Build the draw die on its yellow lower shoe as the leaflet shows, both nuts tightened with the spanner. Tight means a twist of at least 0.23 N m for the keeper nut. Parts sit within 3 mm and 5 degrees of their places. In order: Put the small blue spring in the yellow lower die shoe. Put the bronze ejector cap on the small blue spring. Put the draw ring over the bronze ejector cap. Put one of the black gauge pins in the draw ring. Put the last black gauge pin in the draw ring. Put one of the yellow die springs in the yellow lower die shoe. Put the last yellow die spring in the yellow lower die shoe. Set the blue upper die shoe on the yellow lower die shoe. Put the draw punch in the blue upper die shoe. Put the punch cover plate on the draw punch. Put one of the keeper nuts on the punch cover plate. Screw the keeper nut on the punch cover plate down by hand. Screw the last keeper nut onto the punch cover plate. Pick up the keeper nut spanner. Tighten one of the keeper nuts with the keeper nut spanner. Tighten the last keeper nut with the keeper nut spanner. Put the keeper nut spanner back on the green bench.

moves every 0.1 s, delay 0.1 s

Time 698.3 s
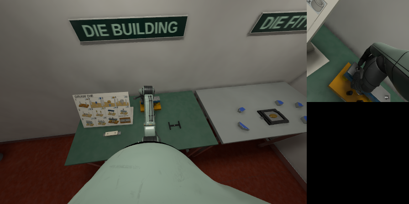C552 R478684399499600500468500595011t522534629i523578630m508552590r487548580e498656291 E494552

Rt500502500i500495500
Rt500503500i500495500
Rt500504500i500495500
Ri500495500
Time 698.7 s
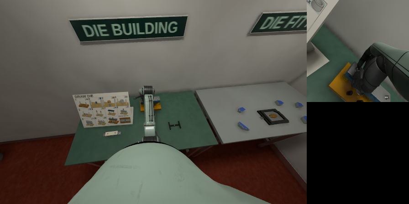C552 R478684399499600500468500595006t522537629i524572631m508552590r487548580e498656291 E494552

Rt500503500i500501500
Rt501502499i501496498m500500499
Rt501510495i502489494m500500497r500500497
R500500500t501507496i502490495m500499496r500500496
Rt501509496i502489495m500500496
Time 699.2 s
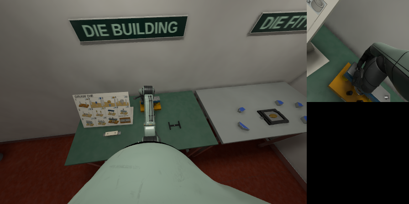C552 R478684399499600500468500595003t522539628i524571631m508552588r487548578e498656291 E494552

Ri502488495m500500496r500500497
Rt501510495i502488494m500500496r500500497
Rt501511495i502487493m500500496r500500497
Ri503487493m500500496r500501497
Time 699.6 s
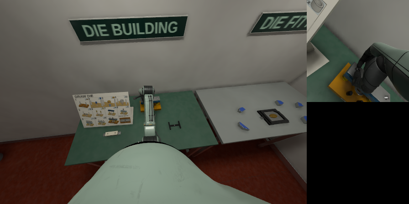C552 R478684399499600500468500595003t522539629i524570631m508552583r487548574e498656291 E494552

Rt502512494r500501497
Rt502513494i503486492m500501498
Ri502485492r500501499
R499500500t501514493i502485491
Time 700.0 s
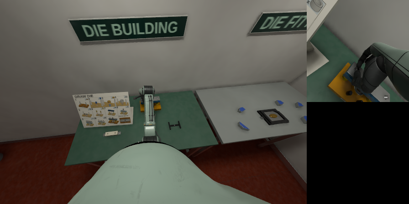C552 R478684399499600500468500595003t522539629i525570632m508553579r487550570e498656291 E494552

Ri502484491
Rt501515492
hold
Rt502516492i503483490r500501499
hold
